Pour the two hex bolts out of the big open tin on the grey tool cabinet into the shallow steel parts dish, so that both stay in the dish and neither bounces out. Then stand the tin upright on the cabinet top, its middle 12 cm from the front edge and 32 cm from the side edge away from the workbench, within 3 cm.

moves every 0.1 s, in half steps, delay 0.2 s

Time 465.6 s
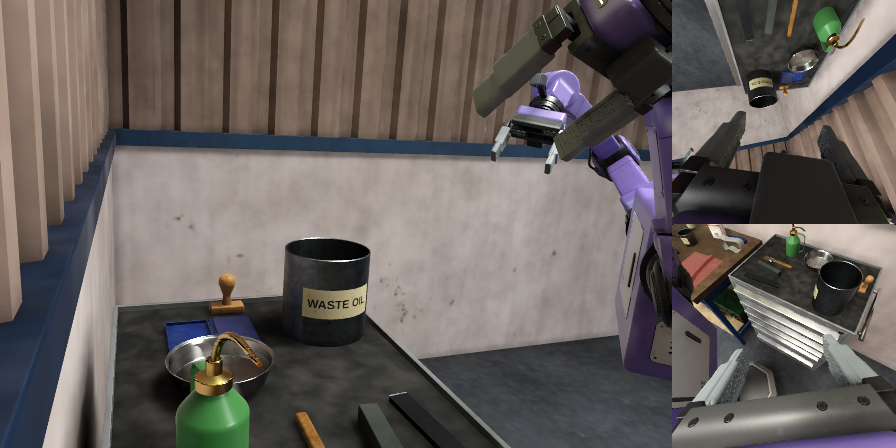C514 R592534510454566441416488552094e679533586 L541513372452568556412466466094e600491417

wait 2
R500500500 L498506504500500497500
L490514510501502492500
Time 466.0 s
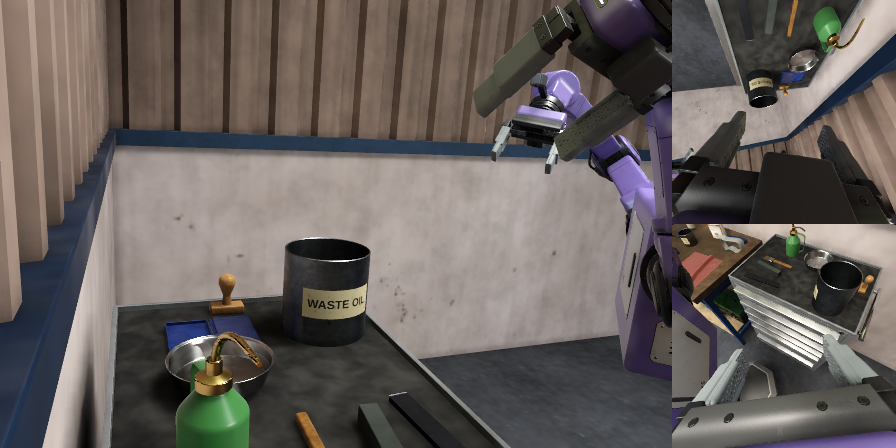C514 R592534510454566441416488553094e679533586 L541513372452568556412466466094e600491417

L483528517501504484500e497500500
L476540525499506478500e497500500
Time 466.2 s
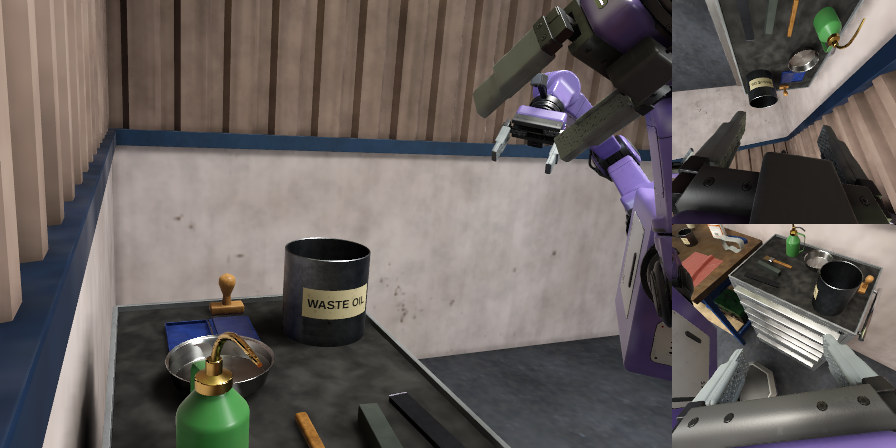C514 R592534510454566441416488552094e679533586 L541514372453568556412467467094e599491417

L472552533497506472500e496502501
L469564543495508466500e492504503
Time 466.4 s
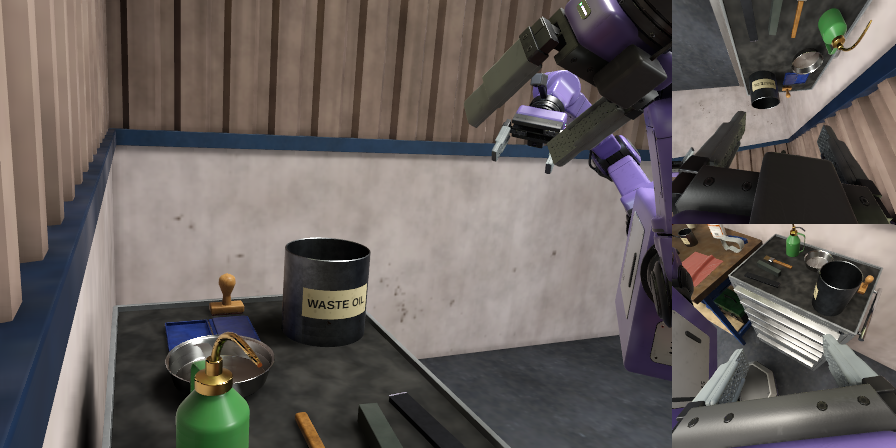C514 R592534510454566441416488552094e679533586 L539517374458571557410472468094e599491417

L467576549490510463500e491504504
L466586555485514459500e491504504
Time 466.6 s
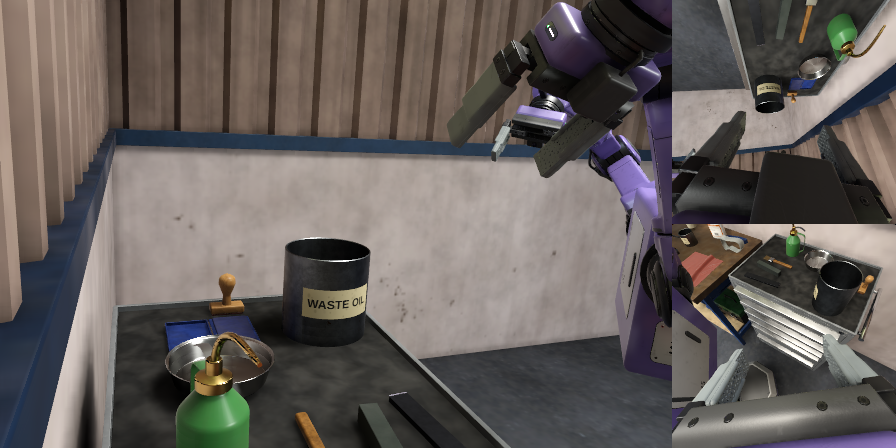C514 R592534510454566441416488552094e679533586 L536522377465575557407480470094e599491417

L467594559478516457500e489504506
L469600563471520457500e489504506
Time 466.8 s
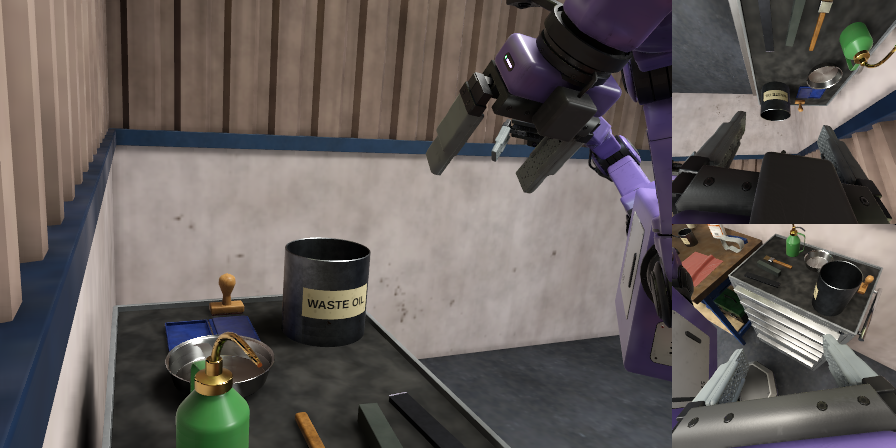C514 R592534510454566441416488552094e679533586 L534529382476580555404490474094e598491418

L473602565462524461500e490504510
L475604563452532466500e491504512
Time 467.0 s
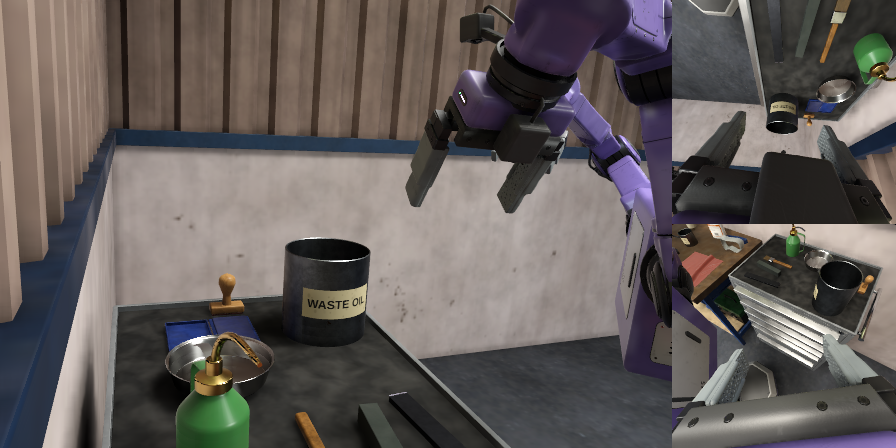C514 R592534510454566441416488552094e679533586 L531537387490586550402501479094e597492418

L475600563447538472500e489506513
L469596563441546481500e491506512
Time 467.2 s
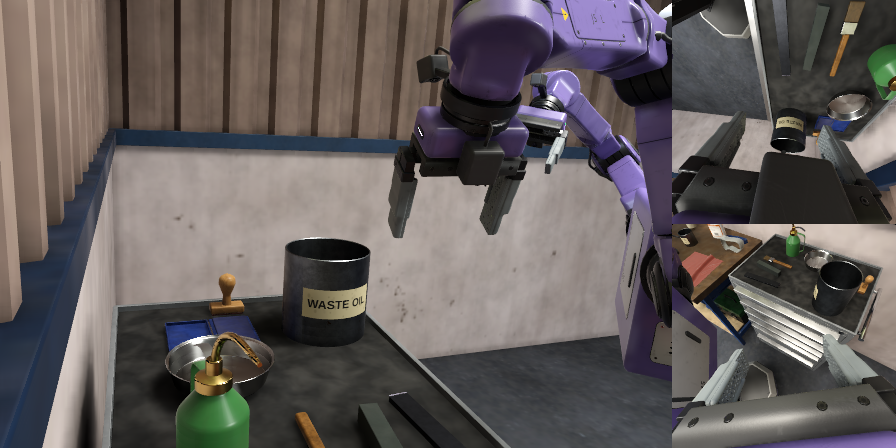C514 R592534510454566441416488552094e679533586 L529546392503592539401509487094e596492419

L462586563438552491500e492506513
L454576566437560502500e495504514
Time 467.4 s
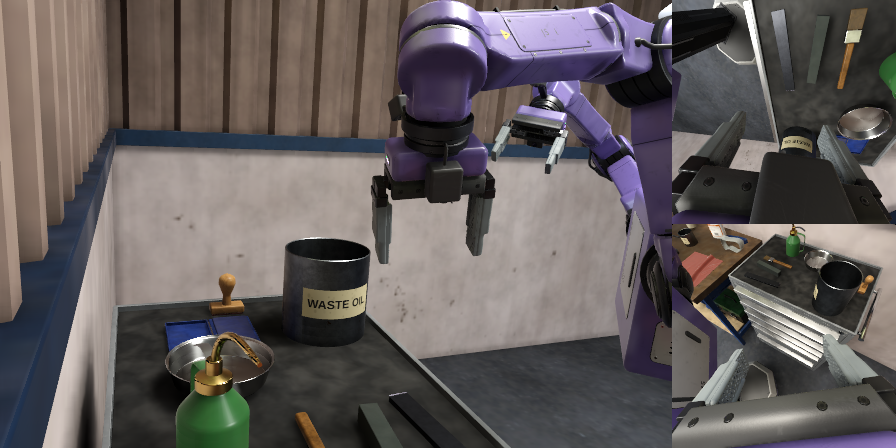C514 R592534510454566441416488553094e679533586 L526554397514596523401515497094e595493420

L444562576439568512500e496504515
L434550589444576521500e499502516
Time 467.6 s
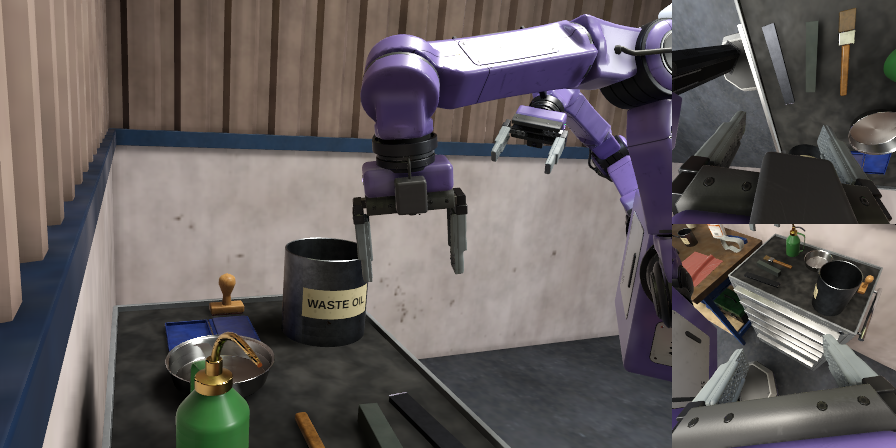C514 R592534510454566441416488552094e679533586 L523561403517598503402517510094e594493421

L427536606450582530500e501502514
L422522627457586536500e502502513
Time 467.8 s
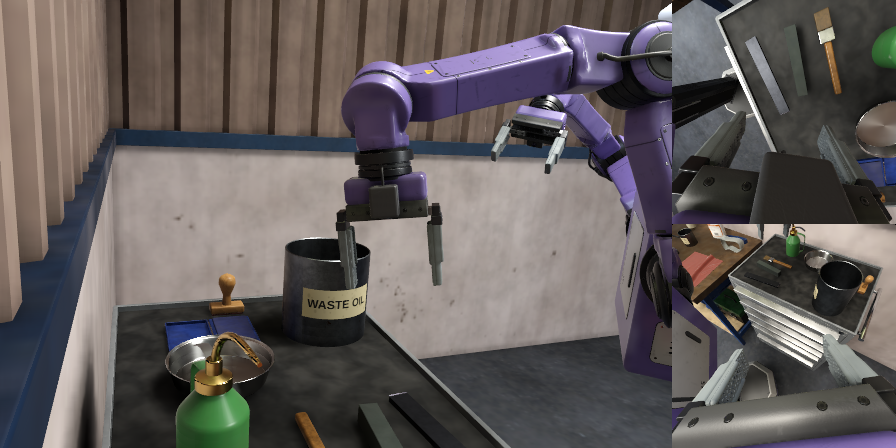C514 R592534510454566441416488552094e679533586 L518566410511598484405516528094e594493422

L425508647465590540500e505502514
L433496669474592542500e507502512
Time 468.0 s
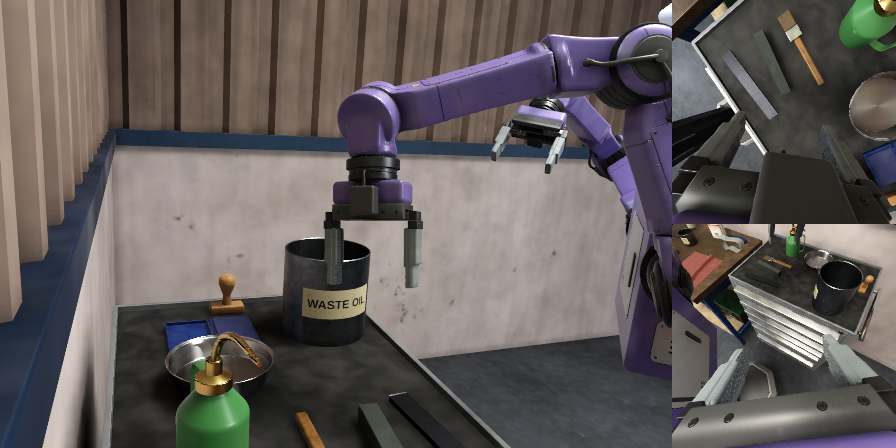C514 R592534510454566441416488552094e679533586 L511568419497595470413512548094e594494423

L446486684482590543500e507500510
L462480692488588541500e506500508
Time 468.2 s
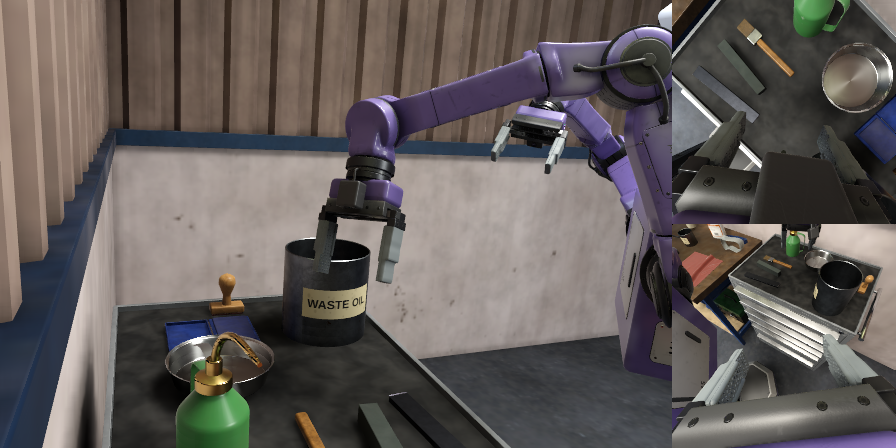C514 R592534510454566441416488553094e679533586 L505568433477591465427508568094e594494425

L481474693494584539500e508498507
L496470687499578536500e506498505
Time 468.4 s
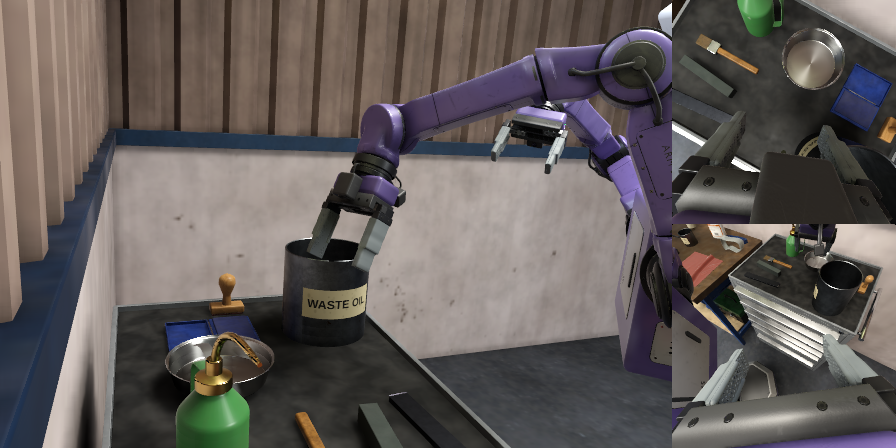C514 R592534510454566441416488552094e679533586 L502567448458585469446504584094e594494426

L511468673501570532500e508498504
L521468653503560525500e507498502
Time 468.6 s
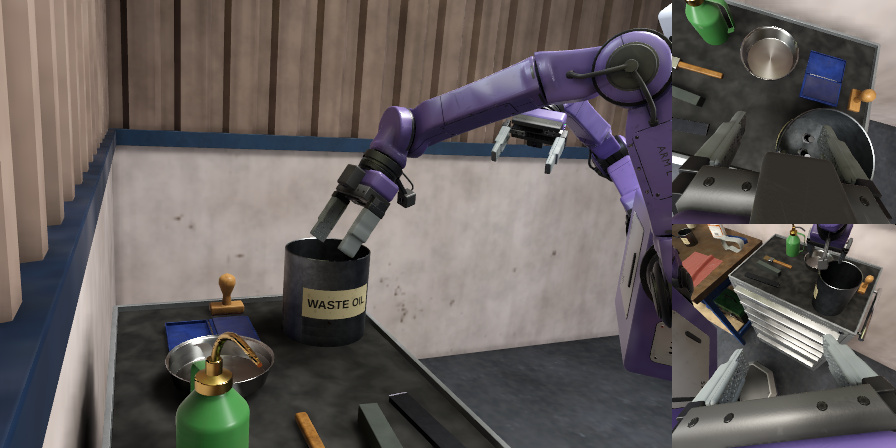C514 R592534510454566441416488552094e679533586 L501565465443580480467501594094e595494426

L526472630503552520500e506500501
L525476601505540516500e504498499
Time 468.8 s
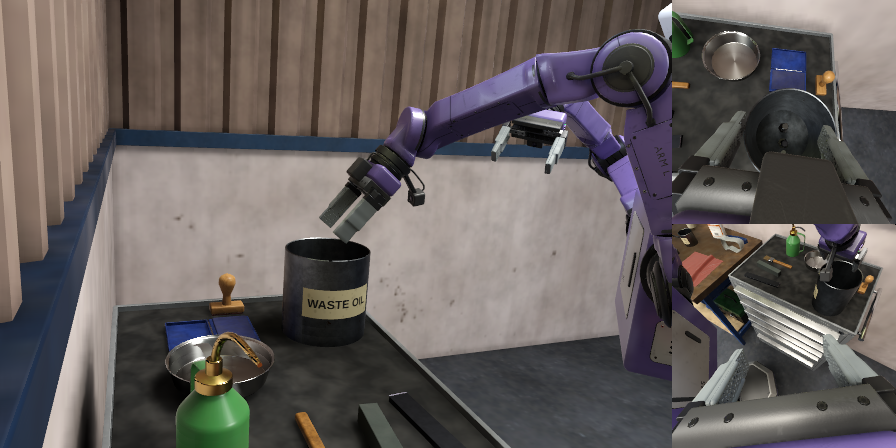C514 R592534510454566441416488552094e679533586 L503562478435575492485498599094e595494427

L519484570504528512500e503500498
L514490539503516508500e502498499
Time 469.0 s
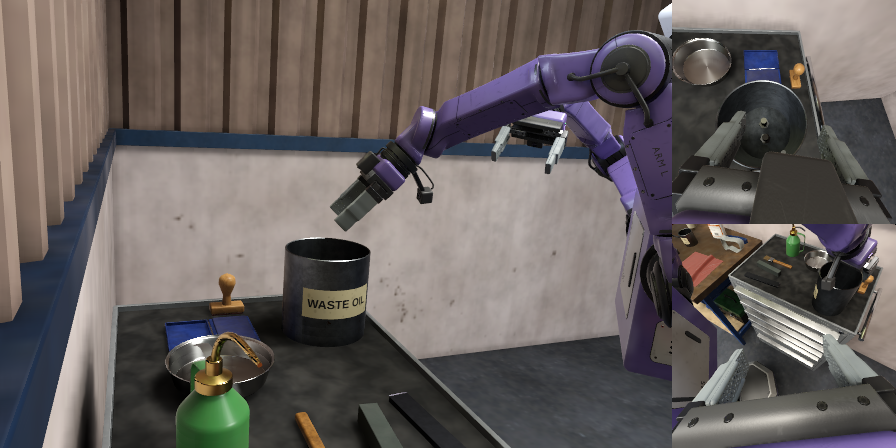C514 R592534510454566441416488552094e679533586 L505560488430572501499497600094e596494427

L507496517e502500499
hold
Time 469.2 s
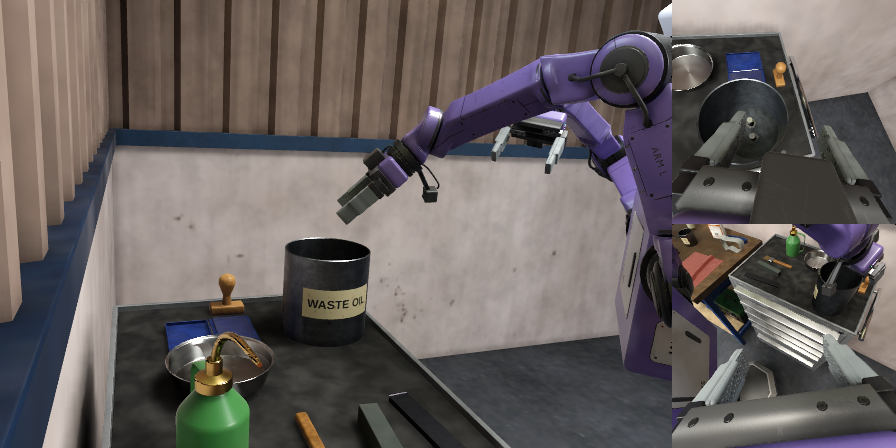C514 R592534510454566441416488552094e679534586 L507559493429570506505496600094e596494427

hold
L499500498
